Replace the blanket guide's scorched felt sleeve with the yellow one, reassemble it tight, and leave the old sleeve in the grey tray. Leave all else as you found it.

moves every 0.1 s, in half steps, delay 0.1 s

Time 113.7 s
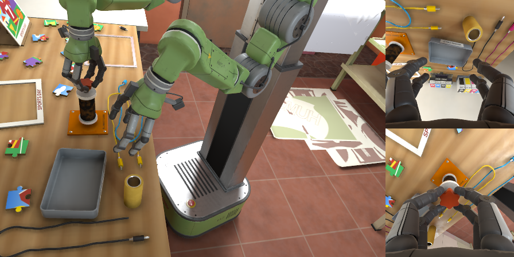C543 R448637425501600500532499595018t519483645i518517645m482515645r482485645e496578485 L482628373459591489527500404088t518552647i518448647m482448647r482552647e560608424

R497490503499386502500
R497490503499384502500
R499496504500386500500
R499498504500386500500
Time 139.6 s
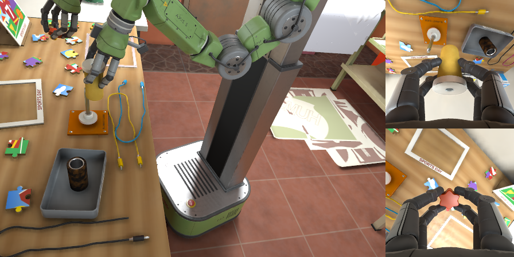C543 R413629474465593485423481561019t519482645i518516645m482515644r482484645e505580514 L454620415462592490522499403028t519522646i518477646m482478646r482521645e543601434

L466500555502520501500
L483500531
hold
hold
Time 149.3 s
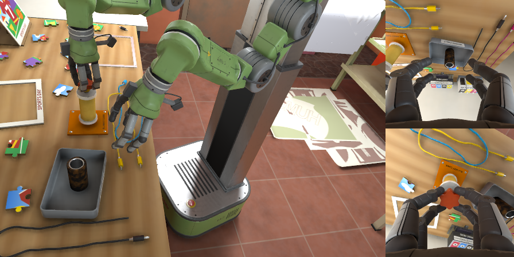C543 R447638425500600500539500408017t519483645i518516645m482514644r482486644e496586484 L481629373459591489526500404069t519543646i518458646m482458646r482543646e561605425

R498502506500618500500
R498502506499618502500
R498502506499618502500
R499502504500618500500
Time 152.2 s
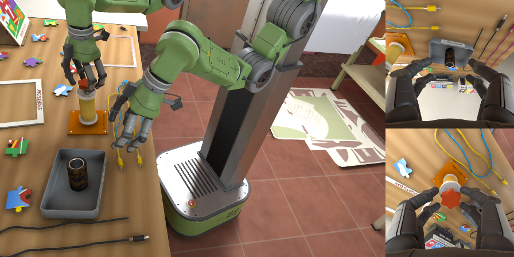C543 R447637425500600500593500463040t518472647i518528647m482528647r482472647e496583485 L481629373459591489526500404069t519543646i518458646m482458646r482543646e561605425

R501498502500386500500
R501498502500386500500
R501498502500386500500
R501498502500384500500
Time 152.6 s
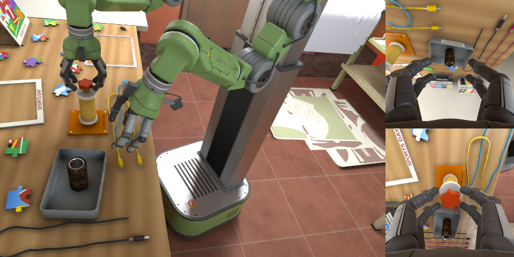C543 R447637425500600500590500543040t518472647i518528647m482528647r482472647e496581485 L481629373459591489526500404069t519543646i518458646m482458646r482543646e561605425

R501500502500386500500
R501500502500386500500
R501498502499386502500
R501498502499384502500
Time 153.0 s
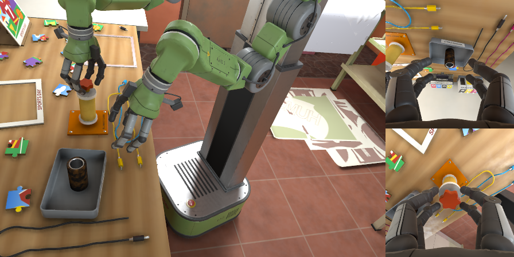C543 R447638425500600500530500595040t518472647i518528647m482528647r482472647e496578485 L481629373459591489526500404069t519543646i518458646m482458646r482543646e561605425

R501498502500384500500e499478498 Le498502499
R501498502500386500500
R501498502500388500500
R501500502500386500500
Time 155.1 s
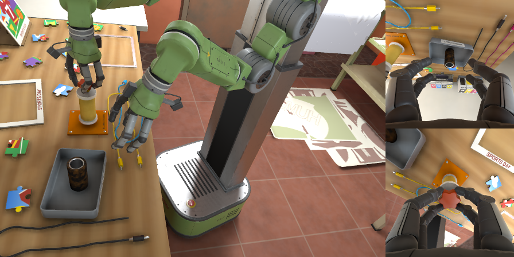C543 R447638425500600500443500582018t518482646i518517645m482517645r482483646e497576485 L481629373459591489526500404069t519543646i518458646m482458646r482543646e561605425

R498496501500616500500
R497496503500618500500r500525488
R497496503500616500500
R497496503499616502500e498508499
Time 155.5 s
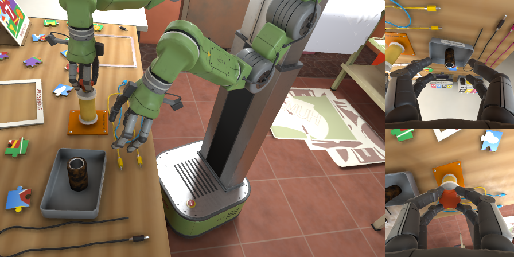C543 R448638425500600500522500597018t518483646i518517645m482517645r482483646e496579485 L481629373459591489526500404069t519543646i518458646m482458646r482543646e561605425

R499496504499618502500
R499496504500618500500
R497496503500616500500
R497496503500616500500
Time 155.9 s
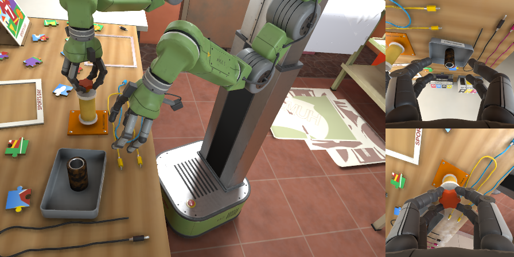C543 R447638425500600500592500539018t518483646i518517645m482517645r482483646e496581485 L481629373459591489526500404069t519543646i518458646m482458646r482543646e561605425

R499496504499618502500
R499496504499618502500
R499498504500616500500
R499498504498616499500
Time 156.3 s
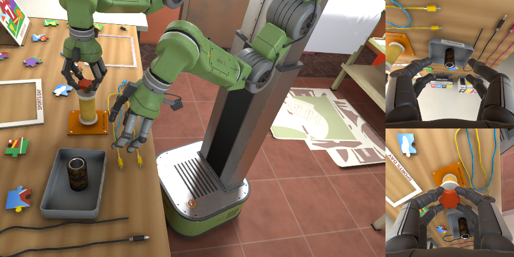C543 R447638425500600500595500468018t519483646i518517645m482517645r482483646e496584485 L481629373459591489526500404069t519543646i518458646m482458646r482543646e561605425

R499498504498618499500
R499498504500618500500
R499498504500616500500
R499498504500616500500
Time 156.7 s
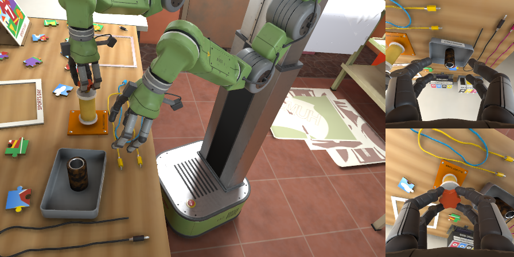C543 R447638425500600500529500404018t519483646i518517645m482517645r482483645e496586485 L481629373459591489526500404069t519543646i518458646m482458646r482543646e561605425

R499498504500616500500
R499498504500618500500
R499498504499618502500
R499498504499618502500
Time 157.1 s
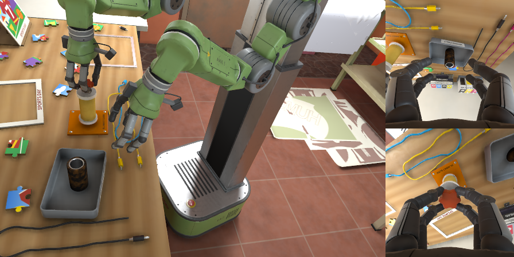C543 R447638425500600500449500414018t519483646i518517645m482517645r482483646e496588484 L481629373459591489526500404069t519543646i518458646m482458646r482543646e561605425

R499498504500616500500
R499498504498610499500
R499498504499572502500
hold
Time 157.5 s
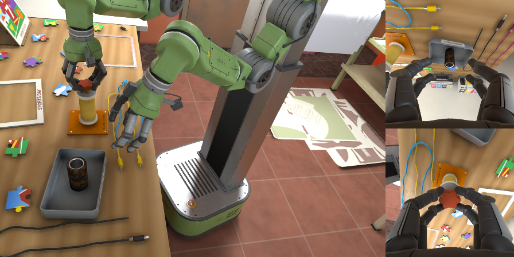C543 R447638425500600500406500466018t519483646i518517645m482517645r482483646e496590484 L481629373459591489526500404069t519543646i518458646m482458646r482543646e561605425

R499498504500504500500
hold
hold
R499496504t500515494i500480492m500482493r500519492
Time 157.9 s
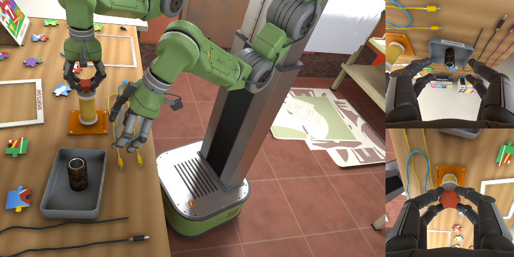C543 R447638425500600500404500471019t519483646i518517646m482517645r482483646e496590484 L481629373459591489526500404069t519543646i518458646m482458646r482543646e561605425

Rt500505498i500493498m500494498r500507498
Rt500499500i500501500m500501500r500499500
Rt500499500i500501500m500501500r500499500
Rt500499500i500502500m500502500r500499500
R499498502500492500500t500499500i500502500m500502500r500499500
R499498502500454500500t500495500i500506500m500506500r500495500
R501498502500412500500t499491500i500508501m500507501r500492500
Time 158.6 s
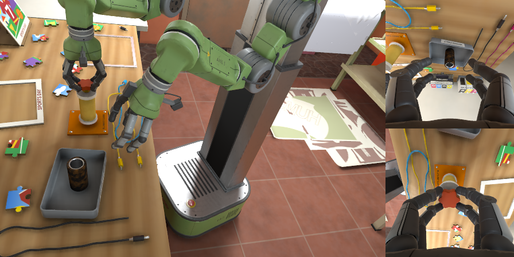C543 R447638425500600500406500466025t519479647i518520646m482520646r482479646e495589484 L481629373459591489526500404069t519543646i518458646m482458646r482543646e561605425

R501498504500390500500m500506501r500492500
R501498502500386500500t500497500m500504501r500496500
R501500502500386500500r500499500
R501500502500386500500t500501500e500484500 Le498502499
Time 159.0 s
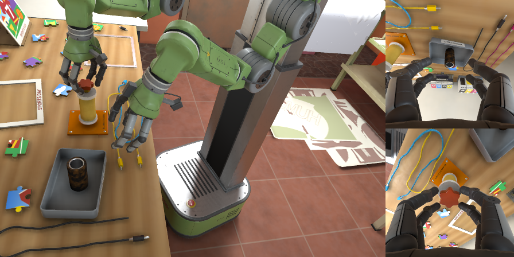C543 R447638425500600500466500406040t519472647i518527647m482527647r482471646e496588484 L481629374459591489526500404069t519543646i518458646m482458646r482543646e561605425

R501498502500384500500m500501500
R501498502500384500500
R501498502500386500500
R501498502500386500500
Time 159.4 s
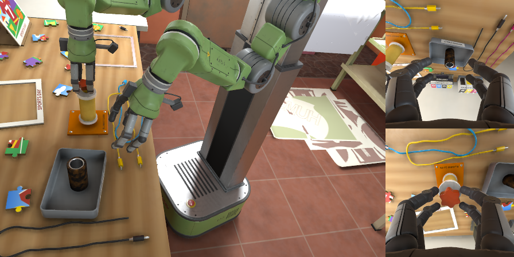C543 R447638425500600500537500407039t518472647i518528647m482528647r482472646e496585485 L481629373459591489526500404069t519543646i518458646m482458646r482543646e561606425

R501498502500386500500
R503500503500386500500
R501498502499384502500
R501498502499384502500
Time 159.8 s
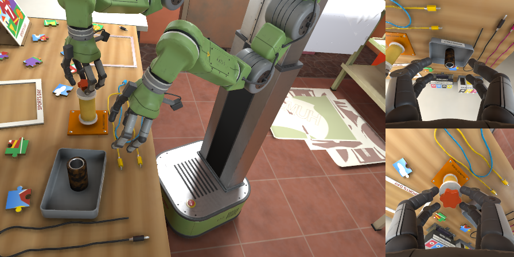C543 R447638425500600500593500463039t518472647i518528647m482528647r482472646e496584485 L481629373459591489526500404069t519543646i518458646m482458646r482543646e561606425

R501498502500386500500
R501500502500386500500
R501498502500386500500
R501498502500386500500e499478498 Le498502499
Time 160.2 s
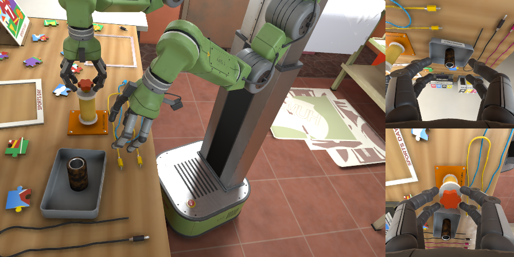C543 R447638425500600500590500543039t518472647i518528647m482528647r482472646e496581485 L481629373459591489526500404069t519543646i518458646m482458646r482543646e561606425

R501498502499386502500
R501498502499386502500
R501498502500386500500
R501498502502384501500
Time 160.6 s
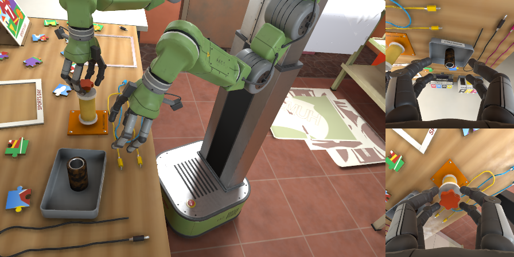C543 R447638425500600500530501596039t518472647i518528647m482528647r482472646e496578485 L481629374459591489526500404069t519543646i518458646m482458646r482543646e561606425

R501498502500386500500
R501500502500386500500
R501500502500386500500
R501498502500386500500
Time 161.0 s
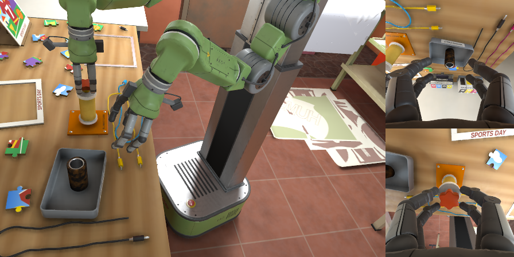C543 R447638425500600500442500581039t518472647i518528647m482528647r482472646e496575485 L481629373459591489526500404069t519543646i518458646m482458646r482543646e561606425

R501498502500384500500
R501498502500392500500
R501498502500432500500
R501498502500474500500
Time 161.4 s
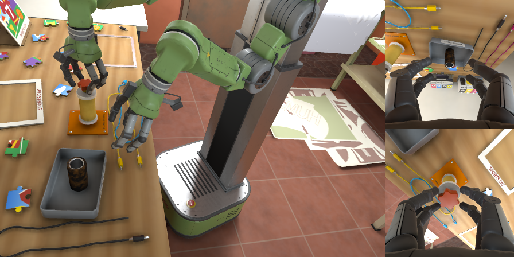C543 R447638425500600500403500524039t518472647i518528647m482528647r482472646e496572485 L481629373459591489526500404069t519543646i518458646m482458646r482543646e561606425

hold
hold
R499498502t500503500i500497500m500497500r500503500
R500496500t500509500i500491500m500491500r500508500
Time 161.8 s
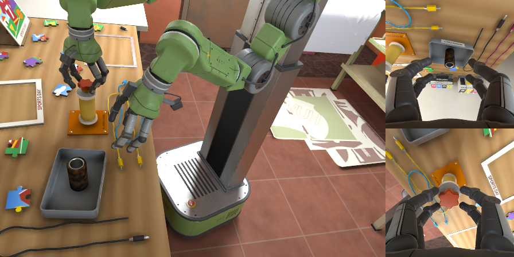C543 R447638425500600500403500523038t518473647i518527647m482527647r482472646e496572485 L481629373459591489526500404069t519543646i518458646m482458646r482543646e561606425

Rt500512500i500487500m500488500r500512500
R501498502498508499500t500512500i500487500m500488500r500512500
R501500504498546499500t500506500i500494500m500494500r500499500
R501500504500588500500t500503499i500497499m500496499r500503499
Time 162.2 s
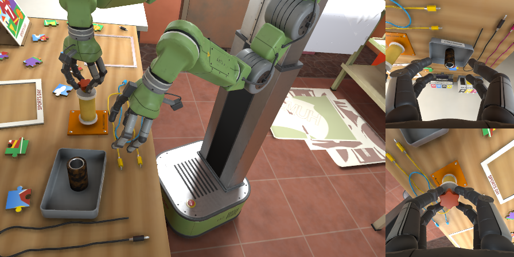C543 R447638425500600499410500543019t518482648i518517648m482519648r482478648e496573485 L481629373459591489526500404069t519543646i518458646m482458646r482543646e561606425

R499500502500610500500t500510495i500486494m500486494r500515494
R501500502500616500500t500518491i500476488m500475488r500526489
R501500502500618500500t500522489i500470484m500469484r500532485
R499498502500616500500r500530486e499510498
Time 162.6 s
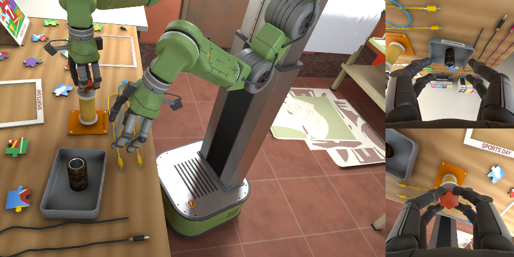C543 R447638425500600500471500596013t519485646i518514646m482517646r482482646e496576485 L481629373459591489526500404069t519543646i518458646m482458646r482543646e561606425

R499498502499616502500m500471486
R499498502499616502500i500473486
R499496502500616500500
R499498502500616500500
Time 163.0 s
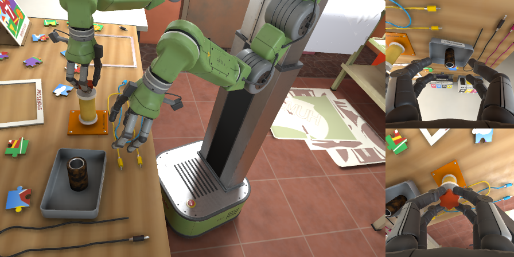C543 R447638425500600500541500591013t519485646i518514646m482517646r482482646e496579485 L481629374459591489526500404069t519543646i518458646m482458646r482543646e561606425

R498498501499616502500
R499498502499616502500
R498498501499616502500
R498498501498616499500
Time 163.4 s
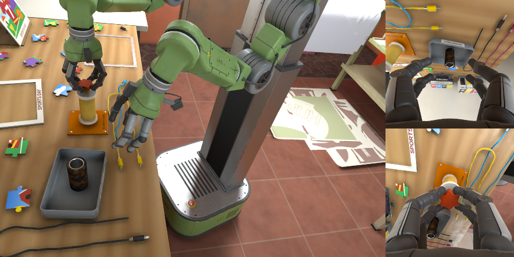C543 R448638425500600500598500521013t519486645i518514646m482517646r482483646e496582485 L481629373459591489526500404069t519543646i518458646m482458646r482543646e561606425

R498498501498616499500
R498498501500616500500
R498498501500616500500
R498498501500618500500
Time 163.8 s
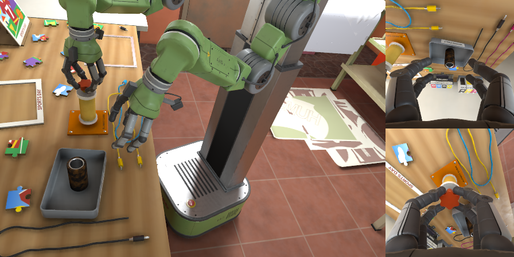C543 R448638425500600500587500451013t519486645i518514646m482517646r482482646e496585485 L481629373459591489526500404069t519543646i518458646m482458646r482543646e561606425

R498498501500616500500
R497498503500616500500
R497498503500616500500
R497498503500616500500
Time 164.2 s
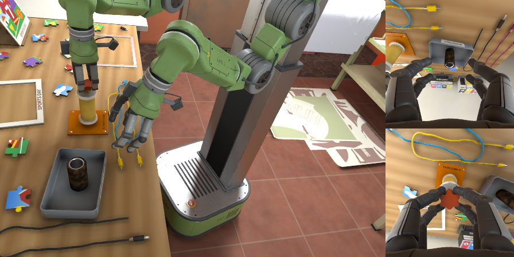C543 R448638425500600500522499402013t519485645i518514646m482517646r482482646e496587485 L481629373459591489526500404069t519543646i518458646m482458646r482543646e561606425

R497498503500616500500
R497498503500616500500
R497498503500616500500
R497498503500618500500
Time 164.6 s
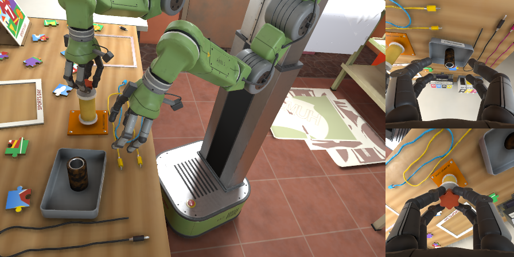C543 R448638425500600500442500418013t519485645i518514646m482516646r482482646e496589484 L481629373459591489526500404069t519543646i518458646m482458646r482543646e561606425

R499498504500616500500
R499498504500608500500
R499498504500570500500
hold
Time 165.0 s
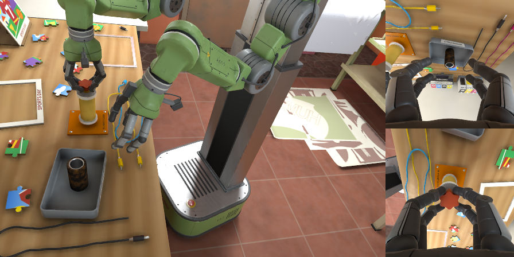C543 R447638425500600500403500476013t519485645i518514646m482516646r482482646e495590484 L481629373459591489526500404069t519543646i518458646m482458646r482543646e561606425

R499498504499504502500
hold
hold
Rt499518492m500472486r500528487
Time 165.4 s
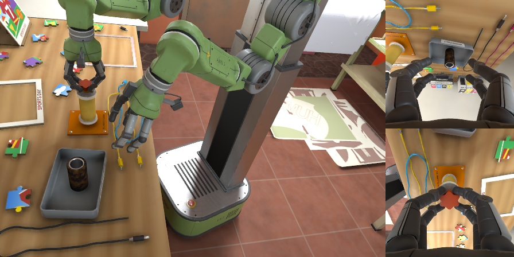C543 R447638425500600500402500478013t519485646i518514646m482517646r482482646e496590484 L481629373459591489526500404069t519543646i518458646m482458646r482543646e561606425

R499496504t499511495i500482491m500480491r500520492
Rt499498499i500500498m500498498r500503498
Rt499488501i500512501m500510501r500492501
Rt499488501i500514501m500512501r500490501
R501498504500490500500t499488501i500515501m500512500r500491500
R503500505500454500500i500507500m500506500r500494500
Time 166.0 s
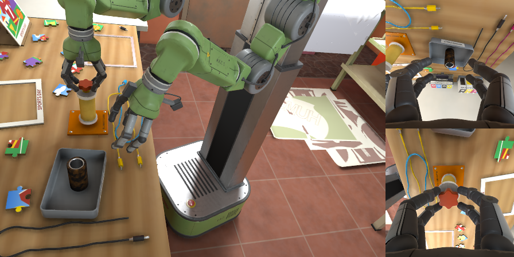C543 R447638425500600500403500476038t518472647i518527647m482527647r482473647e496590484 L481629373459591489526500404069t519543646i518458646m482458646r482543646e561606425

R501500502500412500500t500499500i500502500m500501500r500499500
R502498501500390500500t500502500i500499500
R501498502500386500500
R501498502500386500500
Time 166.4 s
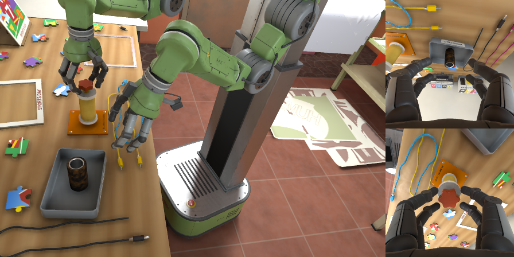C543 R447638425500600500441499419041t518472647i518529646m482528647r482472647e496589484 L481629373459591489526500404069t519543646i518458646m482458646r482543646e561606425

R501500502500386500500e498482499 Le498502499
R501498502500386500500
R501498502500386500500
R501498502500384500500
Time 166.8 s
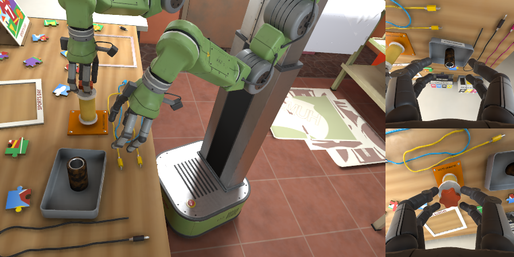C543 R447638425500600500530500404040t518472647i518528646m482528647r482472647e496586485 L481629373459591489526500404069t519543646i518458646m482458646r482543646e561606425

R501500502500384500500
R501498502500386500500
R501498502499386502500
R501498502499386502500
